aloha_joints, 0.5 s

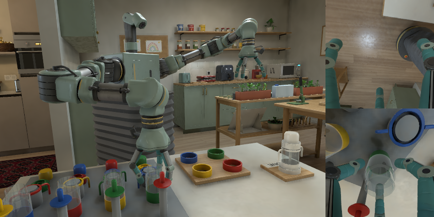R joints 77 62 -85 95 -128 101 129, 484 -401 76, 0 0 -100, 61 79 0, 63, tips 0 -40 147, 35 20 147, -34 20 147. L joints 117 47 -101 81 -119 128 -102, 526 339 336, 0 0 -100, 0 -100 0, 142, tips 0 82 147, 71 -41 147, -71 -41 147. Torso joints 324. Base. Camera 858 -842 373, -60 78 -17, 80 60 -4
[2.049, 0.828, -1.755, 1.418, -2.079, 2.238, -1.779, 1.00, 0.000, 0.082, 0.147, 0.071, -0.041, 0.147, -0.071, -0.041, 0.147, 1.342, 1.086, -1.479, 1.662, -2.238, 1.771, 2.255, 0.45, 0.000, -0.040, 0.147, 0.035, 0.020, 0.147, -0.034, 0.020, 0.147, 0.324, 0.000, 0.000, 0.000]

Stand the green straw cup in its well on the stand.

[2.049, 0.828, -1.755, 1.418, -2.079, 2.238, -1.779, 1.00, 0.000, 0.082, 0.147, 0.071, -0.041, 0.147, -0.071, -0.041, 0.147, 1.342, 1.087, -1.478, 1.663, -2.238, 1.770, 2.255, 0.26, 0.000, -0.032, 0.145, 0.025, 0.015, 0.145, -0.025, 0.014, 0.145, 0.324, 0.000, 0.000, 0.000]
